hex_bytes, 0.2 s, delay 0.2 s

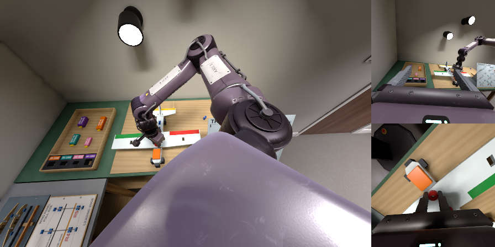R -160 633 306, 0 100 0, -84 0 54, 24. L -553 329 -154, 14 7 99, 99 -11 -14, 110. Base. Head -53 55. Camera 731, 0 82 57, 100 0 0

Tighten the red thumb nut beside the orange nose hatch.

805800801803802D0BE6E800800800800800800000800800800800800
